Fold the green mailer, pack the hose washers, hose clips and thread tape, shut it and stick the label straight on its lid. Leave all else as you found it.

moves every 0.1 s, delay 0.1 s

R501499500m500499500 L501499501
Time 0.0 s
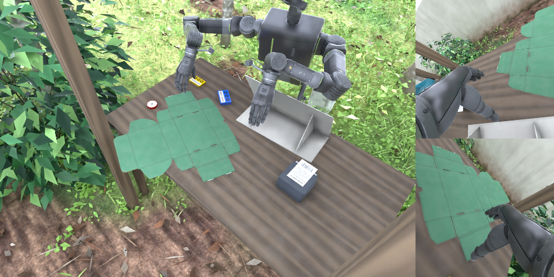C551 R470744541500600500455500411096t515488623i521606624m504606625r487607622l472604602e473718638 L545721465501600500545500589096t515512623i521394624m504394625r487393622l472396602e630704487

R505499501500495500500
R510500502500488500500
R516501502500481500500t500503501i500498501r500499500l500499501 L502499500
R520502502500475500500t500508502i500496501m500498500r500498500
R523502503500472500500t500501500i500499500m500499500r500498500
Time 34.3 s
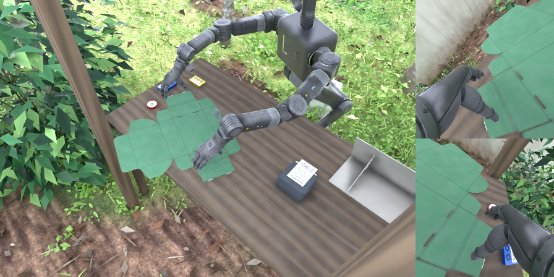C551 R452755536513599496408511463096t515488623i521605624m504607625r487607622l472604602e516711612 L494756433507599512592489537096t515512623i521394624m504394625r487393622l472396602e583717468

L501497502
Rl500499501 L501496504
Rl500501500
hold
hold
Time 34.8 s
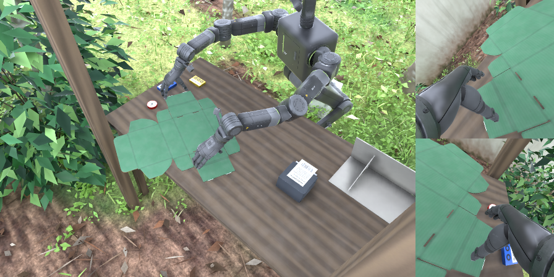C551 R452755536513599496408511463096t515488623i521606624m504607625r487607622l472604603e516711612 L494755433506599512592490537096t515512623i521394624m504394625r487393622l472396602e584717468

hold
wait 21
R500508501 L501508501
R500517501 L501518500
R500524501 L500525500
R500523501 L500523501
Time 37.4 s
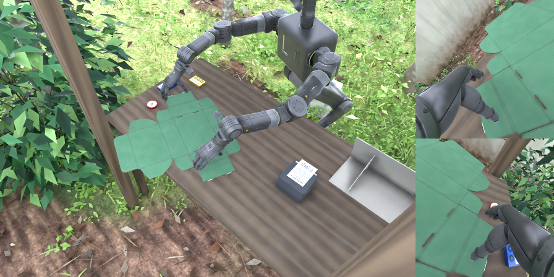C551 R452760536513599496408511463096t515488623i521606624m504607625r487607622l473603603e516713611 L494760433507599512592489537096t515512623i521394624m504394625r487393622l472396602e584719468

R501518502500500501500 L501518502
R501512502 L502512502
L502504501
hold
R501499501
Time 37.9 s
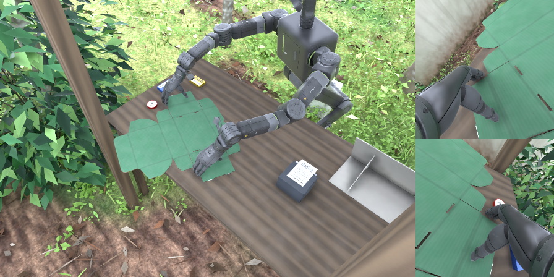C551 R452768536512599496408510463096t515488623i521606624m504607625r487607622l473603603e516717611 L494768433506599512592490537096t515512623i521394624m504394625r487393622l472396602e584723469

L501499502
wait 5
L501499502
R501499502 L501500502
R501500502
R502501502 L502500502
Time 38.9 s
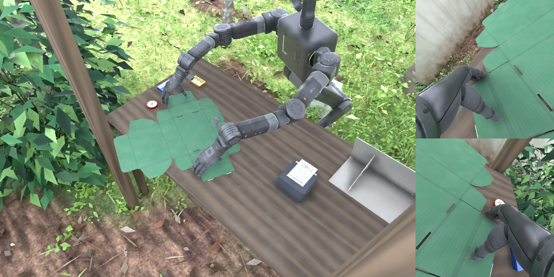C551 R452768536512599496408510463096t515488623i521606624m504607625r487607622l473603603e516717611 L493768433506599512592489537096t515512623i521394624m504394625r487393622l472396602e583723469

R502501501
hold
hold
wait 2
B495497504
B488491510
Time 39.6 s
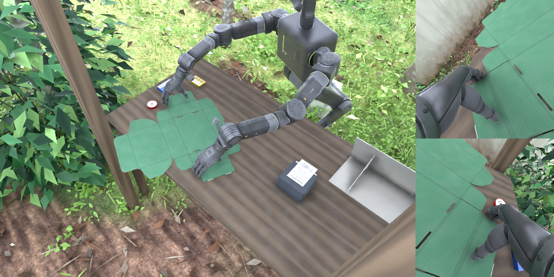C551 R452768536512599496408510463096t515488623i521606624m504607625r487607622l473603603e516718611 L494769433506599512592489537096t515512623i521394624m504394625r487393622l472396602e584723469

B478484518
Rm500499500 B470478525
Lm499503501 B462472532
Rm500498500 L503499503500500500500 B456468538
B450463542
